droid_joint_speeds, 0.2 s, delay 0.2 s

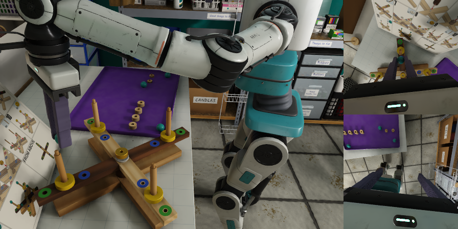R joints 140 38 -92 116 -42 98 -100, 278 -128 347, 0 0 -100, 0 -100 0, 128. L joints 96 74 -75 62 -102 105 42, 434 640 203, 4 7 -100, 84 -54 0, 25. Torso joints 387. Base. Camera 102 991 568, 22 -79 -57, -96 -29 3

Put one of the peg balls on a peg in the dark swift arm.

[0.00, 0.00, 0.00, 0.00, 0.00, 0.00, 0.00, 0.00, 0.00, -0.01, 0.00, -0.02, -0.01, 0.00, -0.01, 1.00, 0.000, 0.000, 0.000, 0.00]
